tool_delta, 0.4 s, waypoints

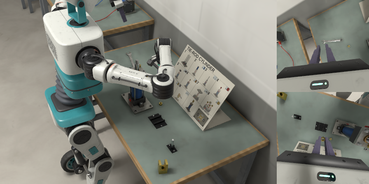R 125 1059 1275, 0 100 0, -54 0 84, 16. L -82 969 1841, 25 94 24, 28 16 -95, 23. Base. Camera 1278, 0 65 76, 100 -1 0

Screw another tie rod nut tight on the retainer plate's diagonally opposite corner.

R529569460499500432485 L500500500 B500500500
